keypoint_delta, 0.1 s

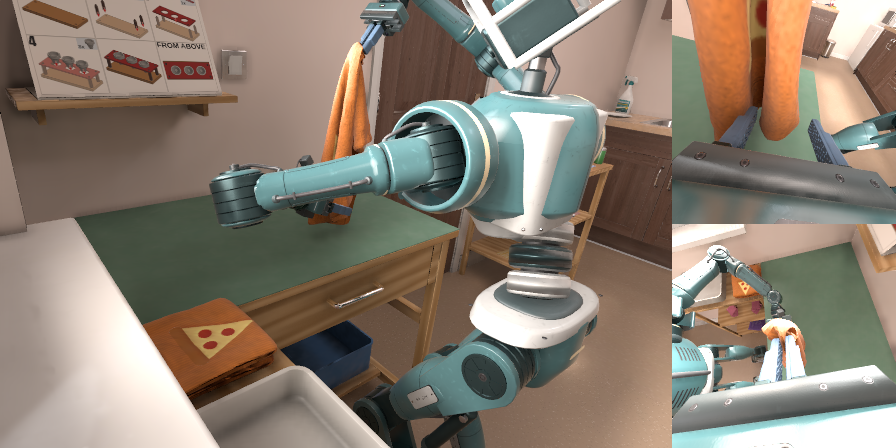R 70 19 1151, -48 76 -43, -67 0 74, 7. L 28 402 1060, 69 39 61, 66 1 -75, 72. Base. Camera 516, 3 39 92, 100 -7 0

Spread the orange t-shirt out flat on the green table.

R500500500503500497497500503 L506502507501498501501497501 B500500500
